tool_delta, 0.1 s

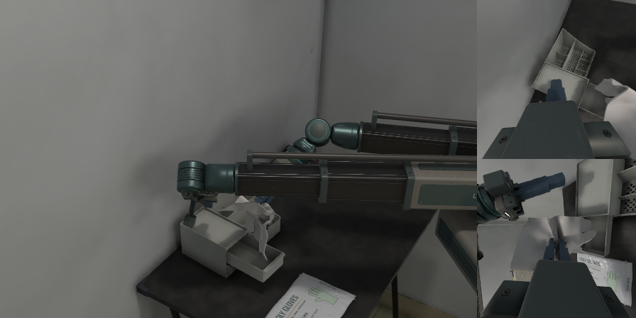R 39 1006 1266, -64 64 -43, 48 77 42, 7. L -84 1042 1329, 11 78 61, 98 0 -17, 0. Camera 1244, 0 56 83, 100 1 0

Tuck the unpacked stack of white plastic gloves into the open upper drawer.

R500500500500500500499 L500500500500500500501
